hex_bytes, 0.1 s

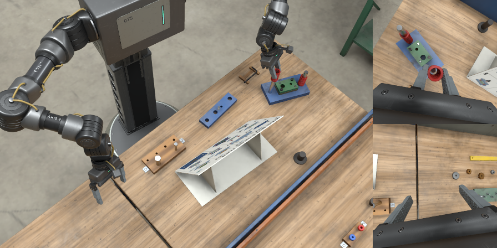R -250 1407 509, 12 91 -40, -58 -26 -77, 110. L 410 1502 1084, 36 91 -23, -54 0 -84, 31. Base. Camera 1679, 1 88 48, 100 -1 0

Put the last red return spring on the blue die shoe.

8008008008008008000007ED80182D800800800FFF800800800
